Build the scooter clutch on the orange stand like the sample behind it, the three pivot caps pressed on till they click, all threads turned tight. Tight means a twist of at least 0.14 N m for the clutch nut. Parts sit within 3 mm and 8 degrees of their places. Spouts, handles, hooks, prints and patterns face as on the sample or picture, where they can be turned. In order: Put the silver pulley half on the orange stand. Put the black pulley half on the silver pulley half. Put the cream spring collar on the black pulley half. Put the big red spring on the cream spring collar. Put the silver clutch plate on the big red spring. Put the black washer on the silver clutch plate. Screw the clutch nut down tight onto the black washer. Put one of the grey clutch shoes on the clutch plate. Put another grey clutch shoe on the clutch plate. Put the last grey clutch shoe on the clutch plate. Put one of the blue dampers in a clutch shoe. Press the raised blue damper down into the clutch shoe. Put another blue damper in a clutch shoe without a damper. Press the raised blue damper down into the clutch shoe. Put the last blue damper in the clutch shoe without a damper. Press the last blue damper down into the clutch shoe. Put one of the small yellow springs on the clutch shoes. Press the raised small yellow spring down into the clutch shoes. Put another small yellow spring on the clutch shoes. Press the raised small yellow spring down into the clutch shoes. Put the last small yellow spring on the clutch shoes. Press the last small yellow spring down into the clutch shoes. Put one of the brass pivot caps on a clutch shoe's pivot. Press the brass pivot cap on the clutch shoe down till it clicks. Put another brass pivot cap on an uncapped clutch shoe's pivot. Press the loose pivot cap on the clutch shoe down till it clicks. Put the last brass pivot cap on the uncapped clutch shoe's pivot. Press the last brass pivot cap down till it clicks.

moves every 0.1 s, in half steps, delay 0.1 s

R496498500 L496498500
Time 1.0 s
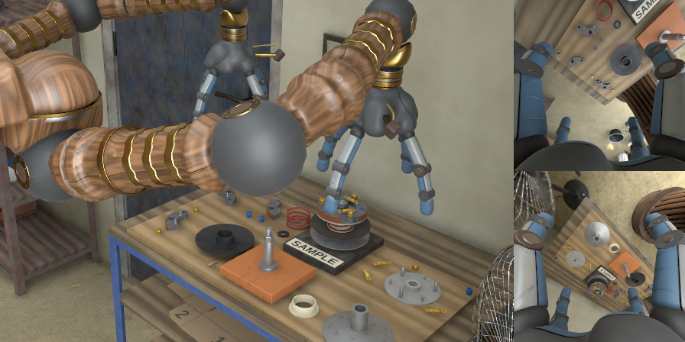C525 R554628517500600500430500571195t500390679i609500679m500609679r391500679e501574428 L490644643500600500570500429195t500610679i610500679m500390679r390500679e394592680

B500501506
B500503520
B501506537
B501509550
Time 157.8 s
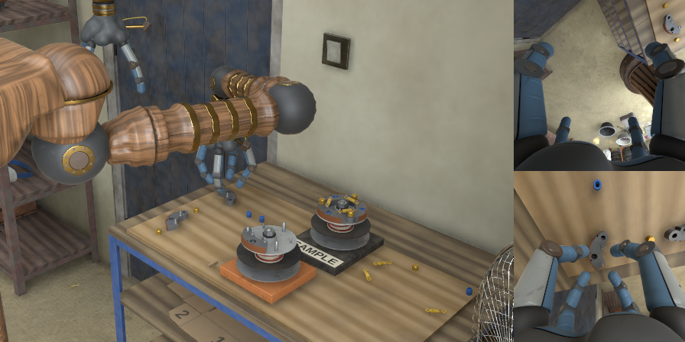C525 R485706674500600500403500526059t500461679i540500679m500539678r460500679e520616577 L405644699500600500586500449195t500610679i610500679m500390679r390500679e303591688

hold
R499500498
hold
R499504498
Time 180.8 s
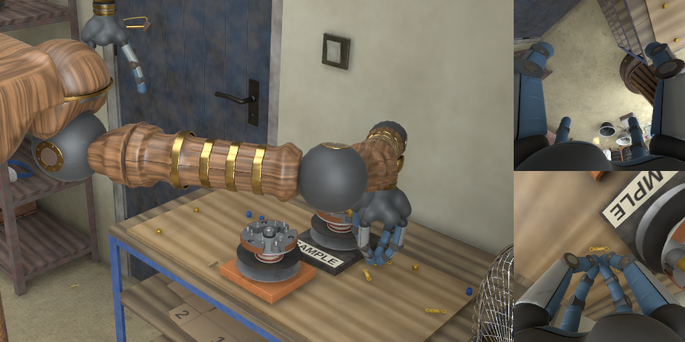C525 R573705580500600500568500573005t500488679i513500680m500513679r487500679e531611487 L406644699500600500586500449195t500610679i610500679m500390679r390500679e303590688

R481518497500496500500
R482524499500496500500
R488528498
R496524500
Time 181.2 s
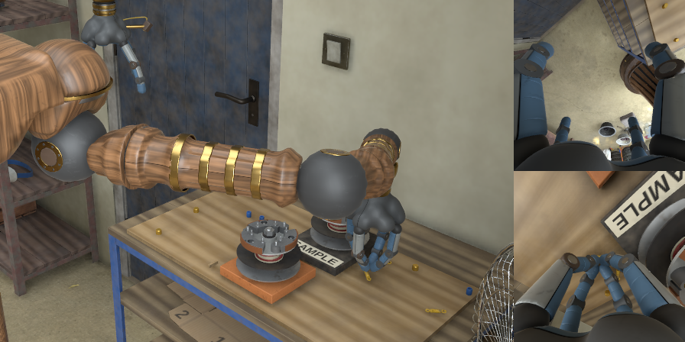C525 R569711580500600500566500576005t500488679i513500680m500513679r487500679e531615486 L406644699500600500586500449195t500610679i610500679m500390679r390500679e303590688

R499516498
R498508496
R499502492
R500498485
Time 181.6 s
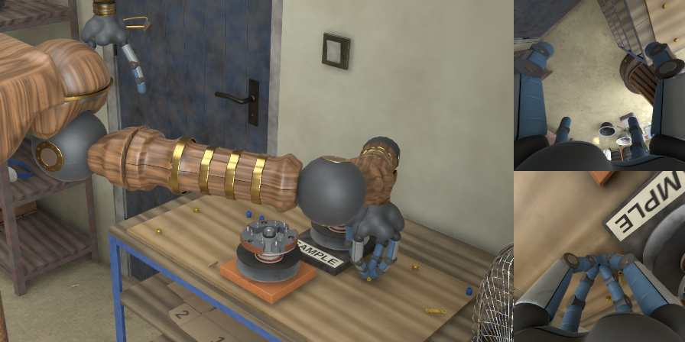C525 R570714579500600500566500576005t500488679i513500680m500513679r487500679e531617485 L406644699500600500586500449195t500610679i610500679m500390679r390500679e303590688

R501498478e499492494
R502498473e496492491 Le507500501
R503498471e496498486
R504498474e495502489
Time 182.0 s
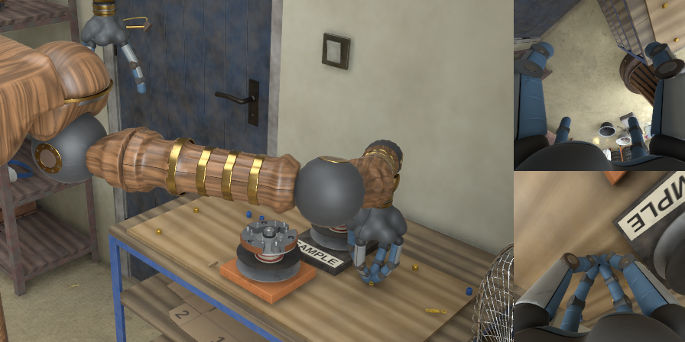C525 R571713575500600500566500575005t500488679i513500680m500513679r487500679e530615483 L406643699500600500586500449195t500610679i610500679m500390679r390500679e303591688

R500498480
R500496489
R498494494
R497484499
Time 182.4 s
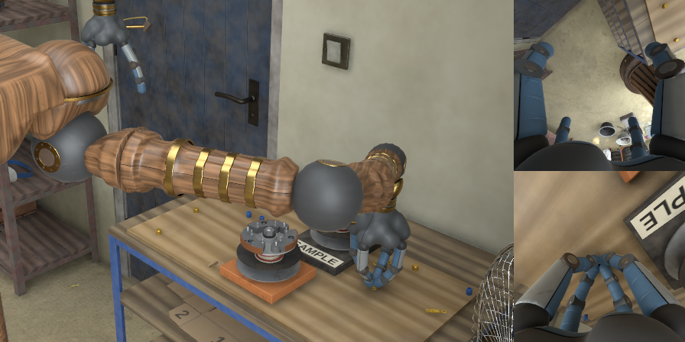C525 R571713571500600500566500575005t500488679i513500680m500513679r487500679e529615479 L406644699500600500586500449195t500610679i610500679m500390679r390500679e303590688

R497476499
R504466498
R515458500
R518464501
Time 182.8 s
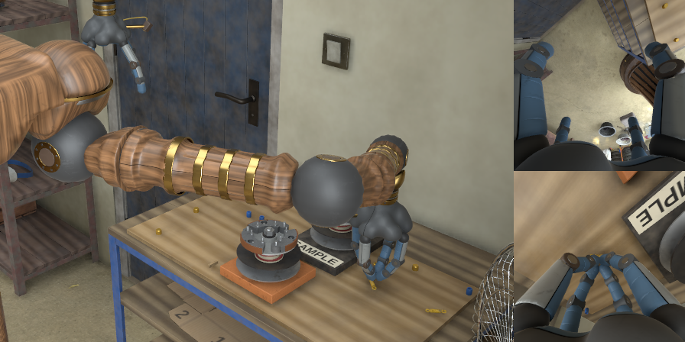C525 R572708571500600500566500575005t500488679i513500680m500513679r487500679e528613479 L406644699500600500586500449195t500610679i610500679m500390679r390500679e303590688

R509482501
R500494500
hold
hold
R500490504
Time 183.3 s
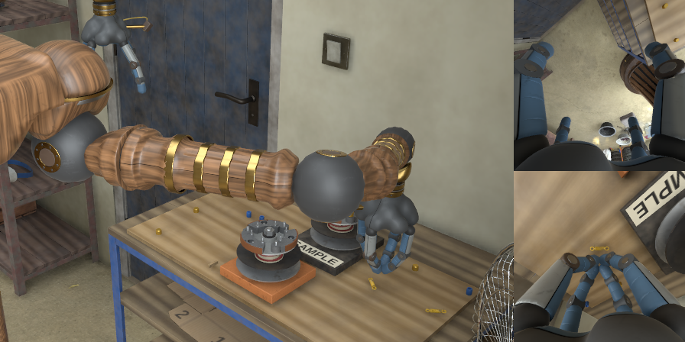C525 R574705571500600500566500575005t500488679i513500680m500513679r487500679e529611480 L406644699500600500586500449195t500610679i610500679m500390679r390500679e303590688

R502482510
R511478526501498502500e512492532
R518480542504496505500e516502548
R526490556507496506500e520514561
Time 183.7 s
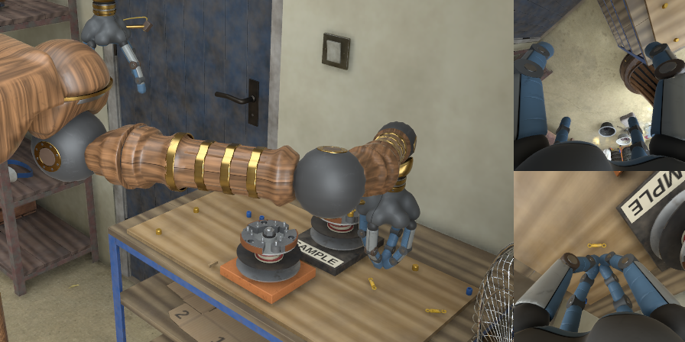C525 R577701576499600501565500576005t500488679i513500680m500513679r487500679e531610485 L406643699500600500586500449195t500610679i610500679m500390679r390500679e303589688

R529500564507496506500e519522570
R530502559507496506500
R520514548506496504500
R513514529504496500500
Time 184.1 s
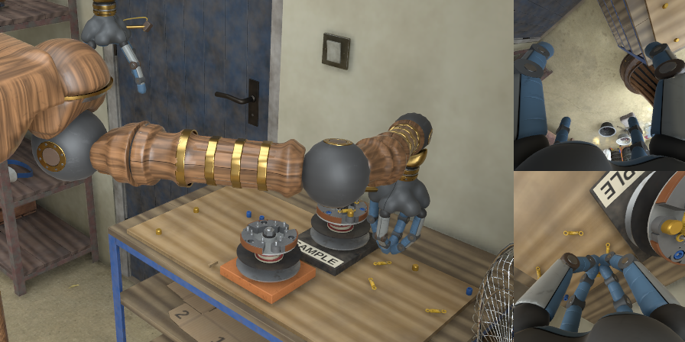C525 R583702589493600505562500578005t500488679i513500680m500513679r487500679e534615498 L406644699500600500586500449195t500610679i610500679m500390679r390500679e303590688

R504516514
R500508504502500499500
hold
hold
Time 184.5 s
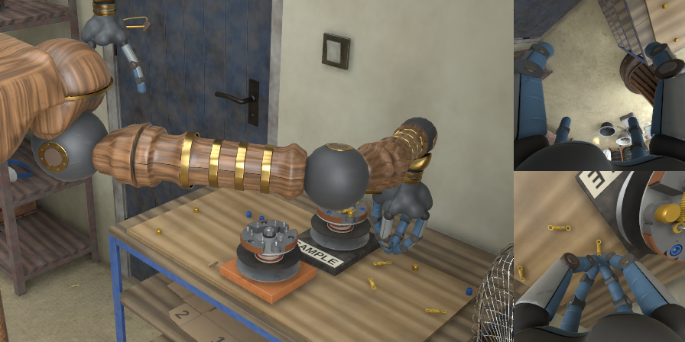C525 R585705592492599507561499579005t500488679i513500680m500513679r487500679e534617500 L406644699500600500586500449195t500610679i610500679m500390679r390500679e303590688

hold
R493502499
R488506498502498499500
R482514499502494499500
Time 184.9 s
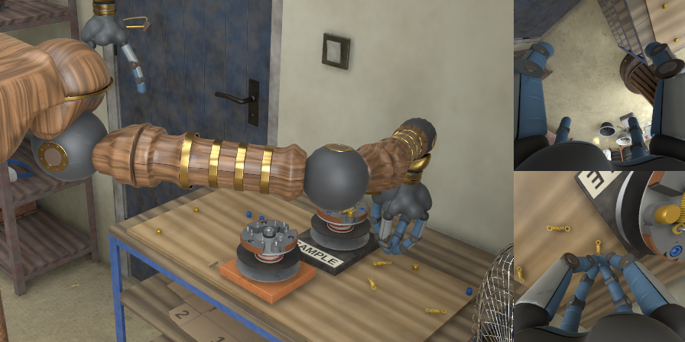C525 R584706592493599507561499579005t500488679i513500680m500513679r487500679e534618499 L406644699500600500586500449195t500610679i610500679m500390679r390500679e303590688

R478520499501494497500
R485528500e500514504
R493528499e504512514
R496520500
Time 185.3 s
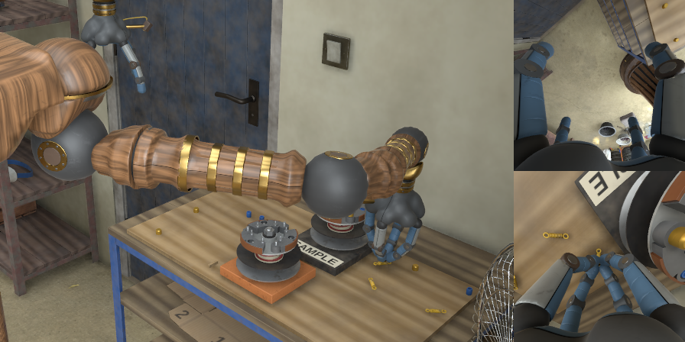C525 R581712592494600507559498581005t500488679i513500680m500513679r487500679e534620498 L406644699500600500586500449195t500610679i610500679m500390679r390500679e303590688

R497512499
R498502496
R496500491
R496500485
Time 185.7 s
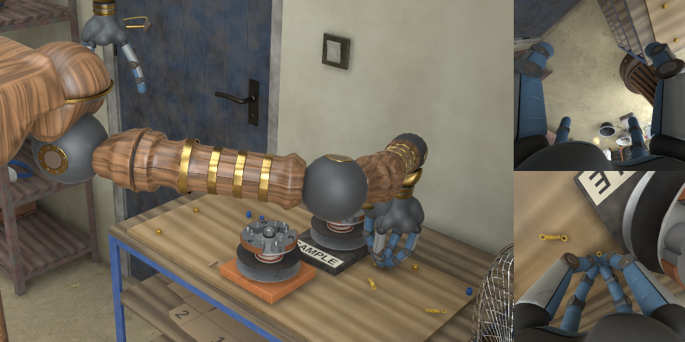C525 R581714591494600508559498581005t500488679i513500680m500513679r487500679e534621497 L406644699500600500586500449195t500610679i610500679m500390679r390500679e303590688

R498500479
R499500472r502500499
R498500470m500498499
R496498471m499498499
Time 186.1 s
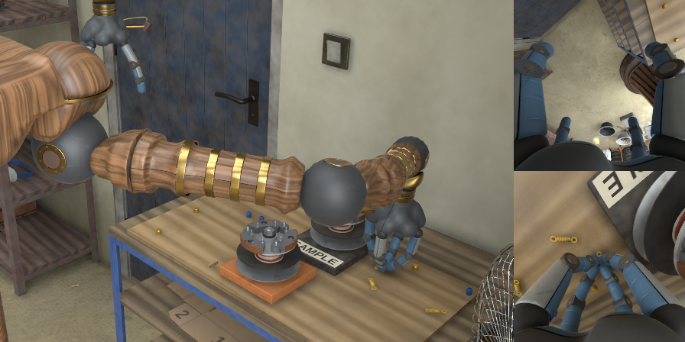C525 R581714586494599508559497581005t500488679i513500680m500513679r487500679e533621493 L406644699500600500586500449195t500610679i610500679m500390679r390500679e303591688

R498498475
R498498479
R496498486r501500500
R497496493
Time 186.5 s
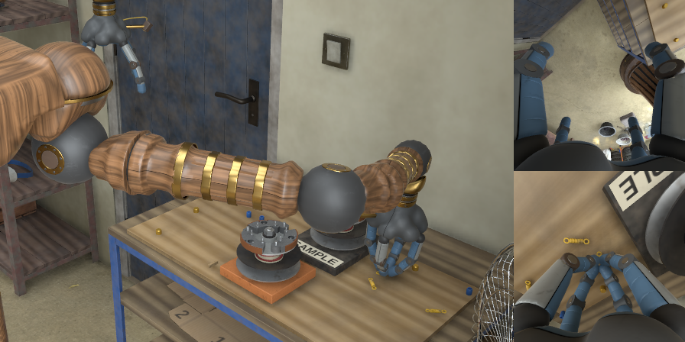C525 R581714582494599508559497581005t500488679i513500680m500512679r487500679e532621489 L406644699500600500586500449195t500610679i610500679m500390679r390500679e303591688

R498490496
R497480499m499497498e502486510
R500472500m500499499
R513464499
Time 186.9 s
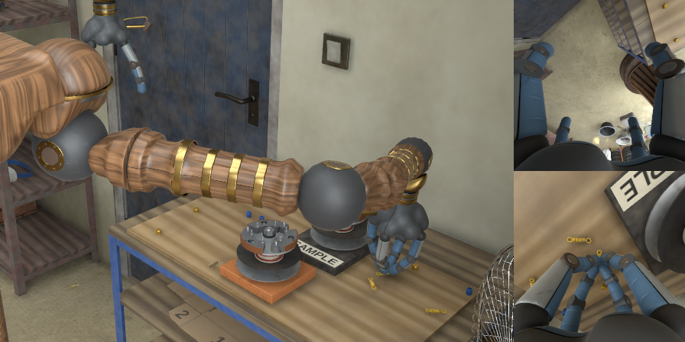C525 R581710582494600508559497581005t500488679i513500680m500512679r487500680e532618489 L406643699500600500586500449195t500610679i610500679m500390679r390500679e303589689

R521462498
R517472499m500499500
hold
R497498499m500499500
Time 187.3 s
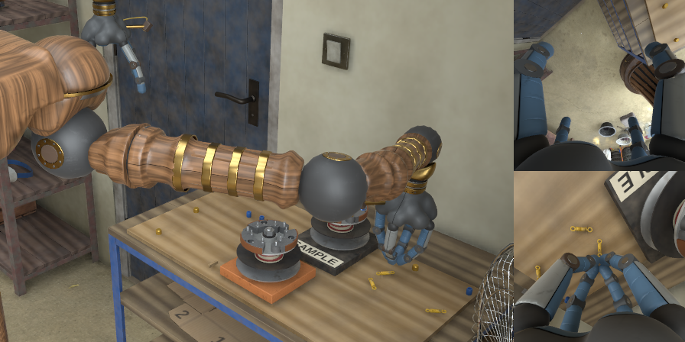C525 R585705581493599508559498581005t500488679i513500680m500513679r487500680e532617490 L406644699500600500586500449195t500610679i610500679m500390679r390500679e303589689

hold
R497494499
R497486499
R496474500497500499500
R496454500494500496500
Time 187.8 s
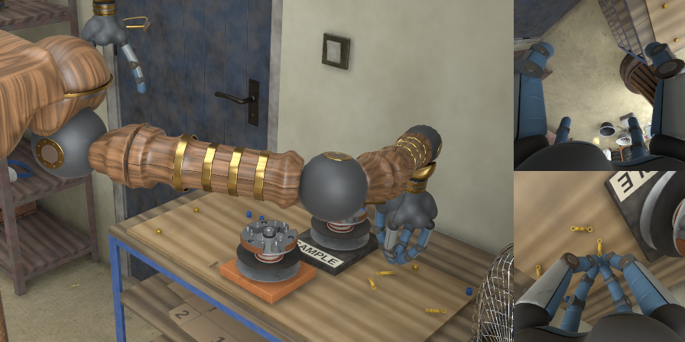C525 R585704581494600507559498581005t500488679i513500680m500513679r487500680e532615490 L406644699500600500586500449195t500610679i610500679m500390679r390500679e303589689

R496436502493500494500
R496428502492500492500e501448513
R497430499492500492500e502448514
R496444500496500495500e500464511
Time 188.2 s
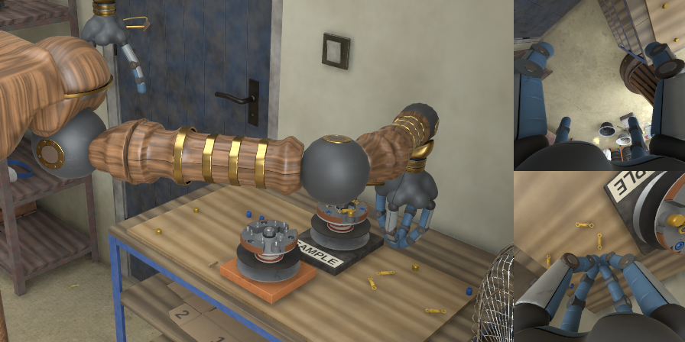C525 R585691581499600502559499581005t500488679i513500680m500513679r487500680e532605490 L406644699500600500586500449195t500610679i610500679m500390679r390500679e303590688

R498462501497500497500e500478511
R497486499
hold
R497498499
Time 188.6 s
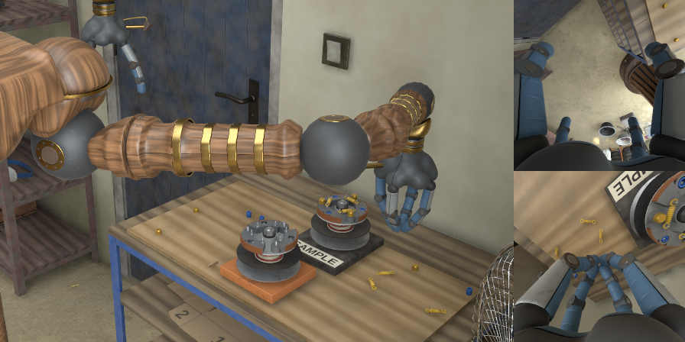C525 R585684581500600500559500581005t500488679i513500680m500513679r487500680e532602491 L406644699500600500586500449195t500610679i610500679m500390679r390500679e303590688

hold
hold
hold
Rt500496502i505500502m500504501r495500502
Rt500472509i536500510m500528508r464500510
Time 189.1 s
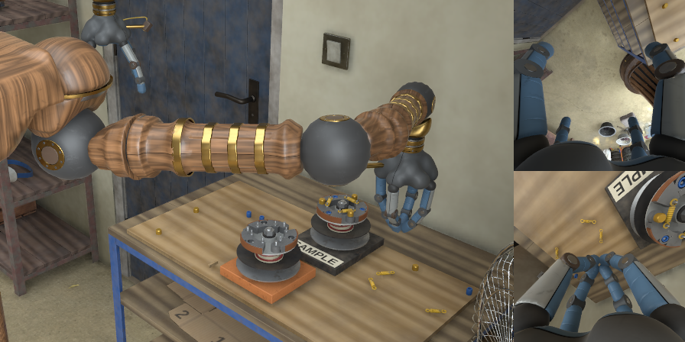C525 R585684581500600500559500581006t500487679i514500680m500513679r486500680e532602491 L406644699500600500586500449195t500610679i610500679m500390679r390500679e303590688

Rt500436509i589500504m500555509r411500504
Rt500422501i612500485m500581501r388500485
Rt500434493i599500468m500573493r401500468
Rt500460490i555500472m500549490r445500472
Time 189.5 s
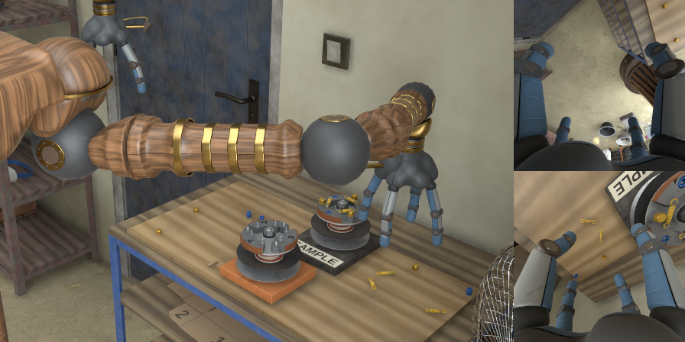C525 R585684581500600500559500581138t500418687i606500683m500575688r394500683e532602491 L406644699500600500586500449195t500610679i610500679m500390679r390500679e303590688

Rt500481494i523500484r477500484
Ri509500492r492500493
Rr496500496
Rt500500499r498500498
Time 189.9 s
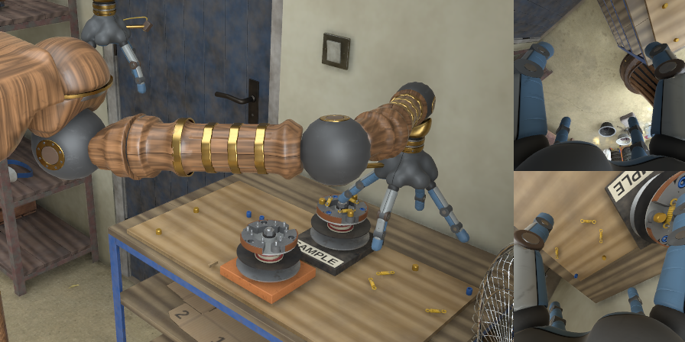C525 R585684581500600500559500581195t500389679i645500658m500609679r357500660e532602491 L406644699500600500586500449195t500610679i610500679m500390679r390500679e303590688

R497496499t500512500i501500499m500495500
R497492499t500514500m500489500
R499490498t500512500m500489500
R501488497t500507500m500489500
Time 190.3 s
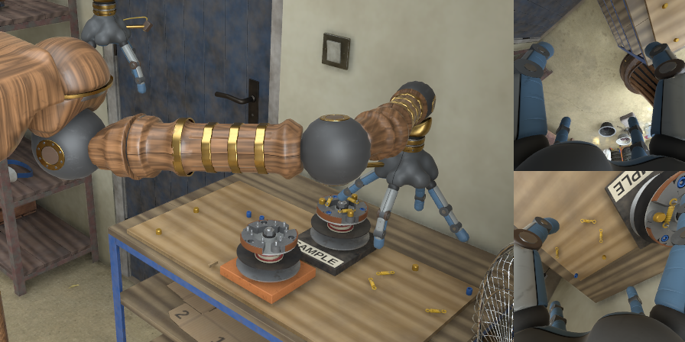C525 R585683581500600500559500581177t500403679i646500657m500600679r357500660e532601491 L406644699500600500586500449195t500610679i610500679m500390679r390500679e303590688

R503488497500498500500t500505500m500489500
R508490494t500504500m500489500
R512494493t500505500m500489500
R516498491t500506500m500489500
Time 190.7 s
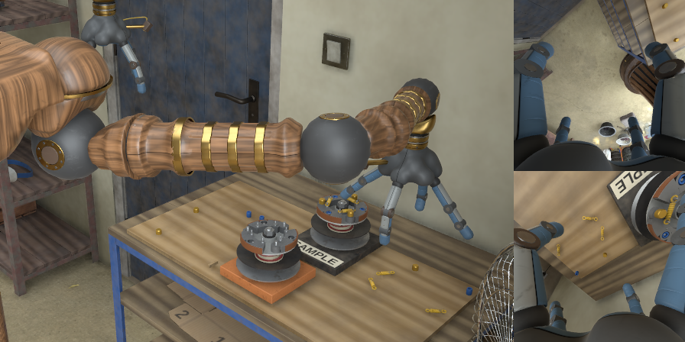C525 R587682580500600500558500581158t500409679i646500657m500587679r357500660e532601491 L406644699500600500586500449195t500610679i610500679m500390679r390500679e303590688

R518500490500498500500t500507500m500489500
R519502490t500508500m500489500
R521506489499498498500t500508500m500489500
R525510487t500508500m500489500e504506514
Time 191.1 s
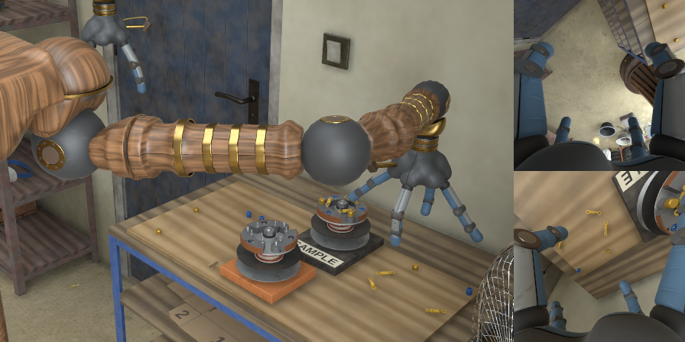C525 R592683578500600500557500582136t500419679i646500657m500574679r357500660e532603492 L406644699500600500586500449195t500610679i610500679m500390679r390500679e303590688

R527512486502498499500t500508500m500488500e503506512
R527512486502498499500t500508500m500488500e503512512
R526516485499498498500t500508500m500488500
R527516486499498498500t500510500m500487500
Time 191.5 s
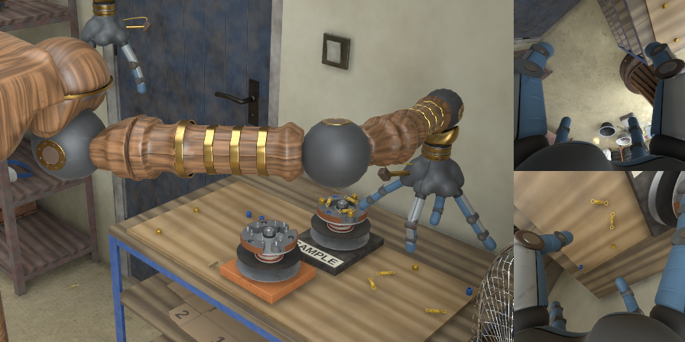C525 R599686575500600500556500583112t500428679i646500657m500560679r357500660e533605494 L406644699500600500586500449195t500610679i610500679m500390679r390500679e303590688

R525516487500498500500t500511500m500487500
R525516487t500512499m500487496
R527516486499498498500t500512500m500487491
R527518486t500512500m500488488
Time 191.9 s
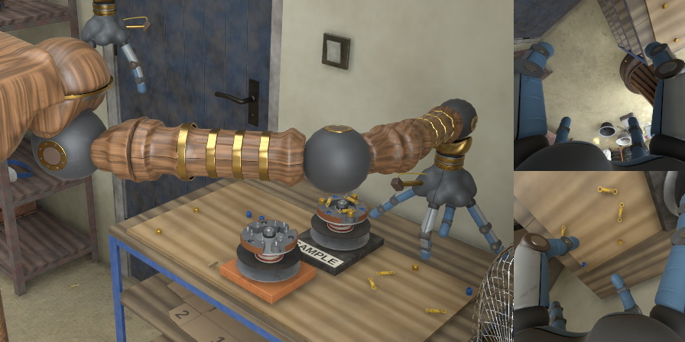C525 R605691572500600500554500584082t500443679i646500657m500544675r357500660e534609496 L406644699500600500586500449195t500610679i610500679m500390679r390500679e303590688

R523518488499498498500t500512500m500489487
R523518488t500512494m500489492
R523520488502498499500t500512489m500489496e506514524
R523520488t500511487m500490499
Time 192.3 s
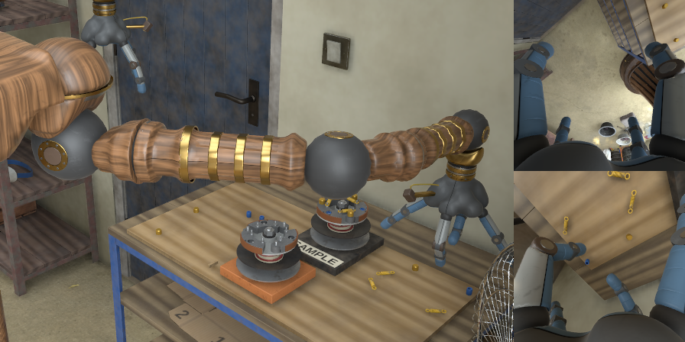C525 R611696570500600500553500585052t500459673i646500657m500530663r357500660e534612500 L406644699500600500586500449195t500610679i610500679m500390679r390500679e303589688

R523520488499498498500t500511489m500494499
R523522488t500510494m500494499
R521522489499498498500t500508498m500496500
R519522490t500505500
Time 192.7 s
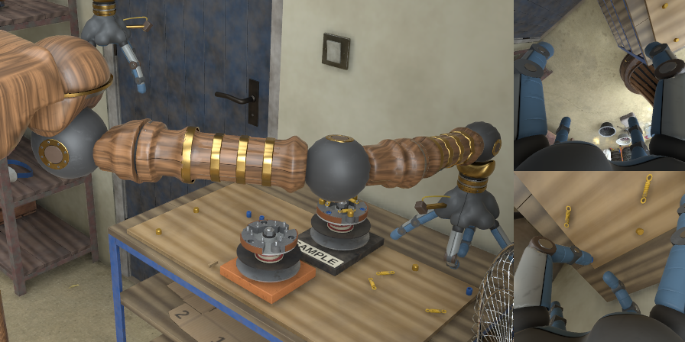C525 R617701567500600500552500586031t500471663i646500657m500522663r357500660e535616504 L406644699500600500586500449195t500610679i610500679m500390679r390500679e303589689

R518520490t500504500
R516518491t500504500
R512518493500498500500
R510516493t500503498i498500502m500495497r498500498
